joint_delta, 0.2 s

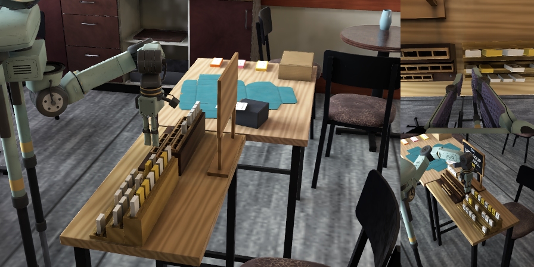R joints -18 106 71 110 68 101 -71, 553 -275 150, 0 0 -100, -43 -90 0, 19. Torso joints 584. Base. Camera 438 -1716 852, 16 89 -43, 98 -18 0

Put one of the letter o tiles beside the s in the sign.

R555492504501506497644500 B500500500
